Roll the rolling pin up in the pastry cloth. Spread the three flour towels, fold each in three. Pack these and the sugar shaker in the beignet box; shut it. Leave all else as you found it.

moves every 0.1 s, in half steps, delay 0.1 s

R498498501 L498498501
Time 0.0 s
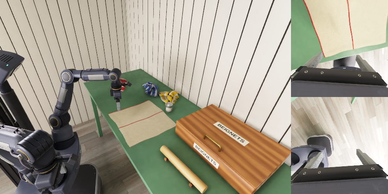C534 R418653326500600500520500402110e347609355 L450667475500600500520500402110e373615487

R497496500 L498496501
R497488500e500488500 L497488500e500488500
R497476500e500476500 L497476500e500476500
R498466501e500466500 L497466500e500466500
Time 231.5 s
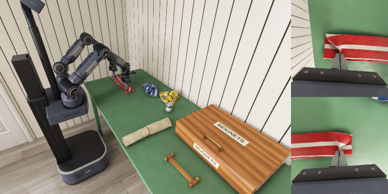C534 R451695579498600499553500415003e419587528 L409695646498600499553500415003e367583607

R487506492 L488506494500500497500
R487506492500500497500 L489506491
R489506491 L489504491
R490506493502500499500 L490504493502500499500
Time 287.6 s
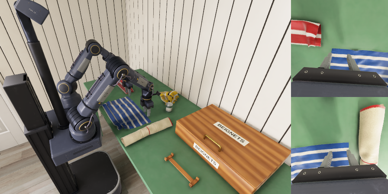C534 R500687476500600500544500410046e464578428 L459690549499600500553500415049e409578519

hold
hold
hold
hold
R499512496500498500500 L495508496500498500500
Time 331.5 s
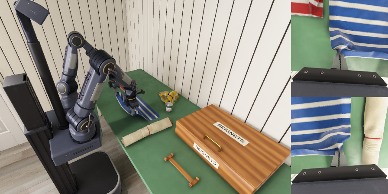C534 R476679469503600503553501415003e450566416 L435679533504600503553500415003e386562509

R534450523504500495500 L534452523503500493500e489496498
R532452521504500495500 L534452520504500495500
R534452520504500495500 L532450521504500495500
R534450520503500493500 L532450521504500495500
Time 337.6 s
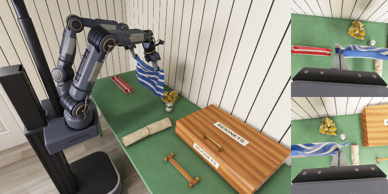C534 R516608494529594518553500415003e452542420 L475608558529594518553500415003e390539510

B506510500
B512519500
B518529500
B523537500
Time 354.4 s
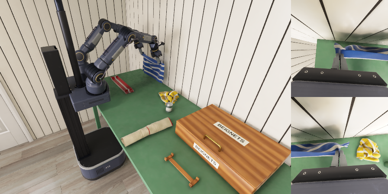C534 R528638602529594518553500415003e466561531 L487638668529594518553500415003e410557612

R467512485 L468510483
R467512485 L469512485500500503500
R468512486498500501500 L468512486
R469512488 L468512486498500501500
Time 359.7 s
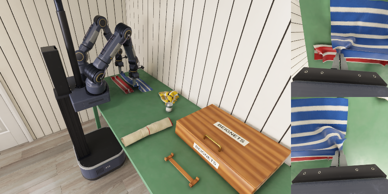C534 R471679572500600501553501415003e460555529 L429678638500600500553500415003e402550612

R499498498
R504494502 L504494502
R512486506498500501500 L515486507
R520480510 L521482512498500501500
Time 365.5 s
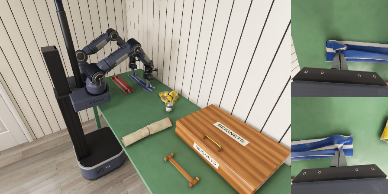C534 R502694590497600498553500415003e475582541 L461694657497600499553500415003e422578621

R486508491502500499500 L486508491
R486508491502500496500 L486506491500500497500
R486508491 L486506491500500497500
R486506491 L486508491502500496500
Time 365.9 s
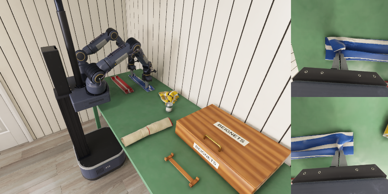C534 R499696589499600500553500415003e474581541 L458695655499600499553500415003e421577621

R486506491502500499500 L487508489
hold
R496500498 L496498498
hold
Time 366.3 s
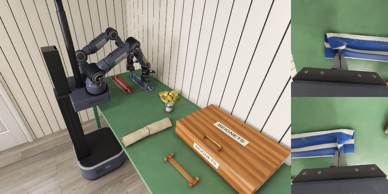C534 R497697587500600500553500415003e473579541 L456697654500600500553500415003e421576621

hold
R498504497 L498504497
R498510497 L498510497
R498512497 L496514498
R498510497500500500510 L497510500500500500510
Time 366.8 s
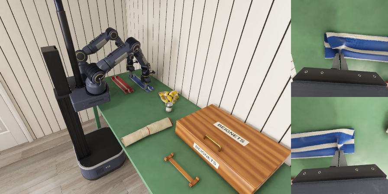C534 R497698587500600500553500415003e474580541 L456698654500600500553500415003e421576621

R499506496500500500506 L496504501500500500506
R503502493500500500513 L495500504500500500513
R504498492 L494500505
R503498490502500499516 L493498507500500500511
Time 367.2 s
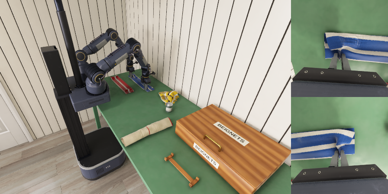C534 R497700587500600500553500415007e474581541 L455700654500600500553500415013e421577622

R503498490 L493498507
R504498492500500500509 L495498506500500500508
R504498492 L495498506
R503500490500500500508 L495498506502500499508
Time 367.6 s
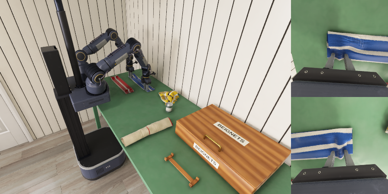C534 R498700585500600501553501415031e475581540 L454700656500600500553500415032e420578623

R503498490 L493498507
R503498490500500500508 L492498506500500500507
R503500490 L495498506
R503500493 L496498505
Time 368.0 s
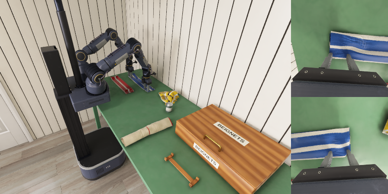C534 R499700583500600501553501415047e475581539 L453700657500600500553500415047e420577624

R501498494
R500496497 L497496500
R499484498e503496493 L497484500
R499468498e499484488 L499468498e498482487
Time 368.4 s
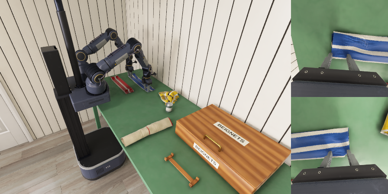C534 R500700582500600500553501415047e476580538 L452700658500600500553500415047e419577625

R499460498e495478489 L499460498
R499460498e493478490 L499460498
R497462500e495480489 L497462500
R497462500e495480489 L499462498
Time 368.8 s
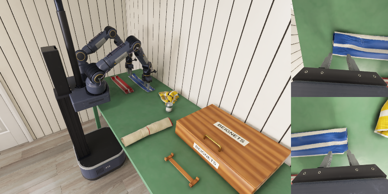C534 R500692582500600501553501415047e474574535 L452691658500600500553500415047e417571622

R499460498e493480490 L499462498
R499464498e493484490 L499464498
R497478500e496492495 L499476498
R499492498
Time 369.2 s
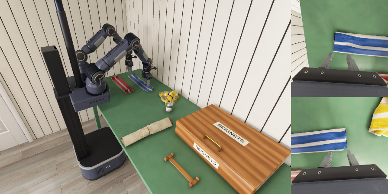C534 R500684582500600501553501415047e472570533 L452684658500600500553500415047e415567620

hold
hold
R492476489 L512476482
R486454481 L524454468
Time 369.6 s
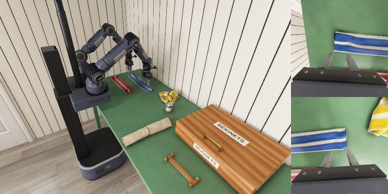C534 R500684582500600500553501415047e473570533 L452684658500600500553500415047e415567620

R482442476 L530442459
R484446477 L529444462
R485446476 L532444462
R483448473 L531450461
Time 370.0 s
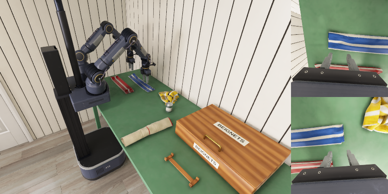C534 R497672577500600501553501415047e467559525 L459671650500600500553500415047e414560611

R471458457 L536464451
R459470436 L542478442
R456476426 L544488438
R455476424 L546488437
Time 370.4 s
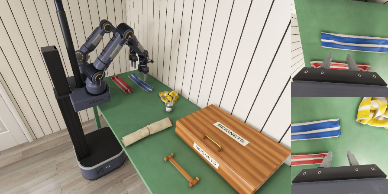C534 R491664569500600501553501415047e463552518 L467665641500600500553500415047e415558606

R453476425 L547488439
R457478430 L542488442
R474486457 L526492464
R489494485
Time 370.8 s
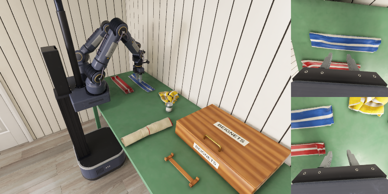C534 R482659553500600501553501415047e455544505 L477663628500600500553500415047e418560598

hold
hold
hold
hold
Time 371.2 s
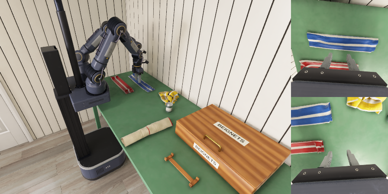C534 R481659551500600501553501415047e454543503 L478662626500600500553500415047e419560598

hold
L497498500
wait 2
B500499500
B500494500
R497500500 B499484500
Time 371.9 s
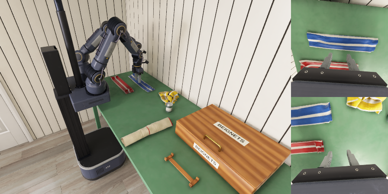C534 R481659551500600501553501415047e454543503 L478662626500600500553500415047e419560598

B498473500
R501500494500500500500 L500498493 B497463500
B496453499
B495446499
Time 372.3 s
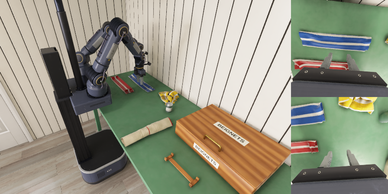C534 R487659540500600500553500415047e459543494 L484662615500600500553500415047e424560588

B494441500
B494436500
B494435500
B494433500
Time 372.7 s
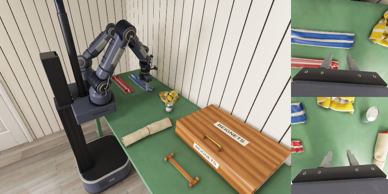C534 R499659516500600500553500415047e471543472 L496662591500600500553500415047e435560566

B494436499
B495440499
B495446500
B496451500
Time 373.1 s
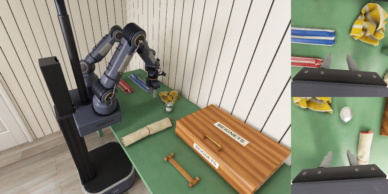C534 R512659491500600500553500415047e483543447 L509662566500600500553500415047e448560540

B496460500
B497471500
B498482500
B500493500
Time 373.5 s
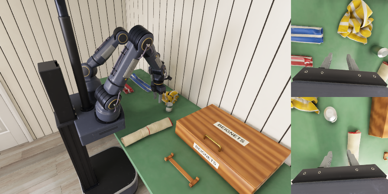C534 R519659476500600501553501415047e492543429 L516662551500600500553500415047e457560523

hold
hold
R498498497
hold
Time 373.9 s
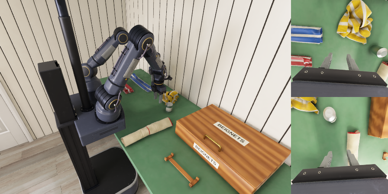C534 R519659477500600500553500415047e492543429 L516662552500600500553500415047e457560523

hold
hold
hold
L501504502506512498500
L506510505512526496500
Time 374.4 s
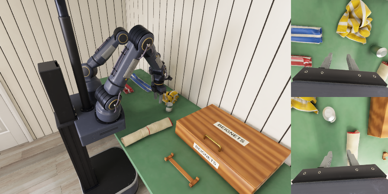C534 R519659476500600500553500415047e492543429 L516662551500600500553500415047e457560523

L508514504515530497500
L509514506516530496500
L509514506516530496500
L509512506515530497497
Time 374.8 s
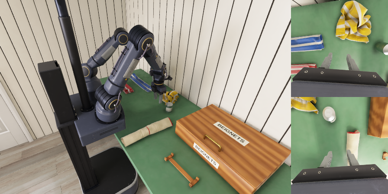C534 R519659476500600500553500415047e492543429 L519666553505599511532509406047e458561520

L508512504515530497500
L509512506516532496500
L509512506516530496500
L509512506515528497500
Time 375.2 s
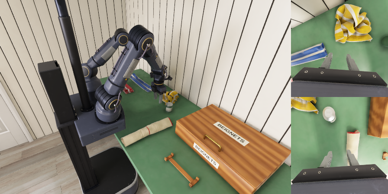C534 R519659476500600500553500415047e492543429 L521669554511597521509520403044e459561517

L508514504515530497500
L510512503515530497500
L511512505515530497500
L511512505516530496497
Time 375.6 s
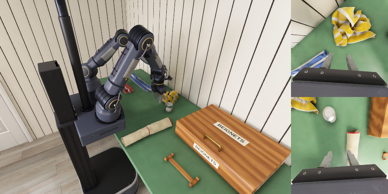C534 R519659476500600500553500415047e492543429 L523671555518594528491530405044e460562516

L510512503516530496500
L510512503515530497500
L511512505514530495500
L511512505515530497500
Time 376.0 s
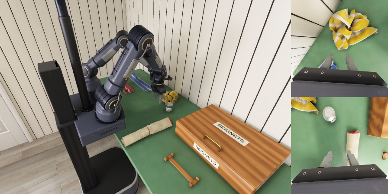C534 R519659476500600500553500415047e492543429 L526674555527590534471541414041e462564513

L510512503516530496500
L510512503516530496497
L510512500515530497500
L510510503515530497500
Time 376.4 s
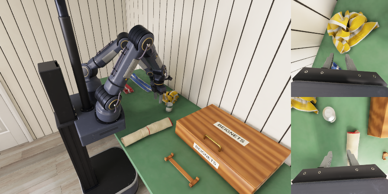C534 R519659476500600500553500415047e492543429 L529677556538585536454552428038e464566510

L510512503515532497500
L511512502515532497500
L510510500515530494500
L508512501514528495500
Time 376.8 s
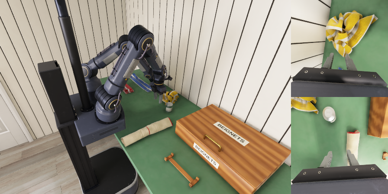C534 R519659476500600500553500415047e492543429 L531680557548580535440560446038e466570508

L506516501509518499500
L502522503504506499500
L501524502
L500524500
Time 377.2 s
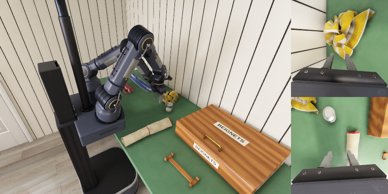C534 R519659476500600500553500415047e492543429 L533684557554577534435564460038e469575504

L498524501
L498522501
L500512500
hold
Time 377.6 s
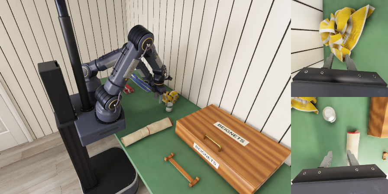C534 R519659476500600500553500415047e492543429 L533690557554577534435564460038e472580503

hold
hold
L500502503
L499506506
L500510507
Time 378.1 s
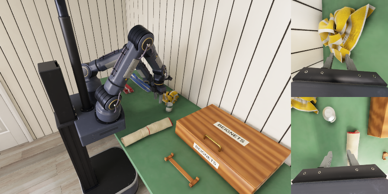C534 R519659476500600500553500415047e492543429 L534691558554577534435564459038e472582503

L502508506
L505504506
L507500507
L509500509
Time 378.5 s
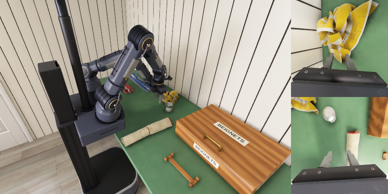C534 R519659476500600500553500415047e492543429 L535692559554577534435564459038e473583505

L510498507
L510498507
L507498507
L505498504
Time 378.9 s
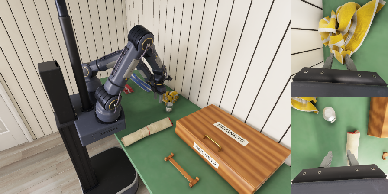C534 R519659476500600500553500415047e492543429 L537692561554577534435564459038e473584507

hold
hold
L496500501500500500493
hold
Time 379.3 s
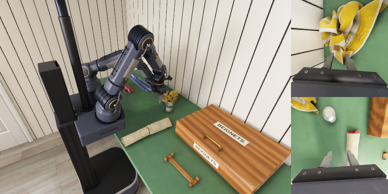C534 R519659476500600500553500415047e492543429 L538692561554577534435564459038e473584508

hold
hold
L497498500499500498495
hold
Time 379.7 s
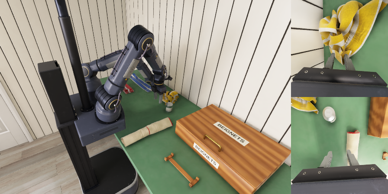C534 R519659476500600500553500415047e492543429 L538693561554577534435564459026e473584508

L500498500500500500500
L500498500500500500495
hold
L497498500500500500495
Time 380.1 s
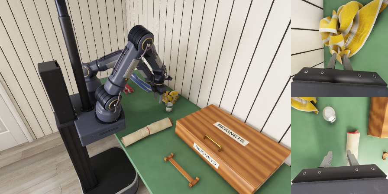C534 R519659476500600500553500415047e492543429 L538692561555577534435564459021e473584509

L497498500
L497498500500500500495
hold
L497498500500500500497
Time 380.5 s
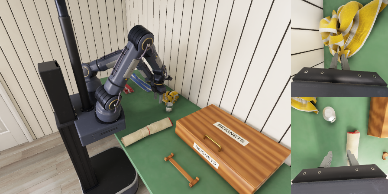C534 R519659476500600500553500415047e492543429 L538692561555577534435564459011e473584509

hold
hold
hold
L498498501500500500497
hold
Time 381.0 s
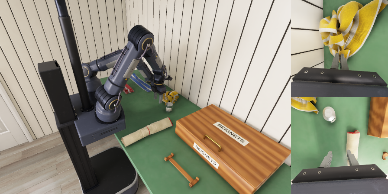C534 R519659476500600500553500415047e492543429 L538692561554577534435564459002e473584509

hold
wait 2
L497500500502500499504
hold
hold
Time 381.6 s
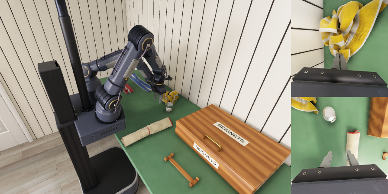C534 R519659476500600500553500415047e492543429 L538692561555577534435564459002e473584508

L499498498
hold
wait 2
L494488502490490500500
L488480504483480500500
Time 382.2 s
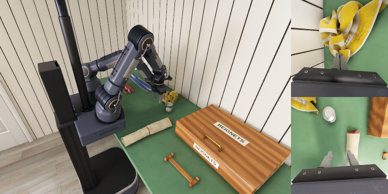C534 R519659476500600500553500415047e492543429 L538692561554577534435564459002e473584508

L485474506478476501500
L485476503478476501500
L487476502481476501500
L487476502481476501500
